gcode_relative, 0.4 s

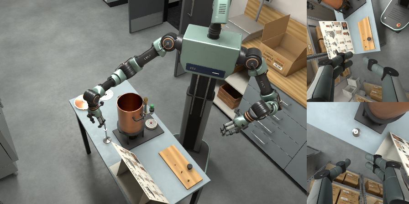R 483 -569 1066, 0 0 -100, 18 98 0, 34, tips 0 -26 145, 12 25 146, -12 25 147. L 417 194 1208, 22 -53 -82, -43 70 -57, 23, tips 0 21 145, 12 -20 147, -12 -20 146. Base. Camera 1372 37 2363, -66 -18 -73, -30 95 3

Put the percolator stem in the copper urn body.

T1 G91 G1 X-64.3 Y0.4 Z-44.5 A-0.2 B0.1 C0.5 S34.1
T2 G91 G1 X-0.1 Y-0.7 Z0.2 A0.0 B0.0 C0.0 S23.7
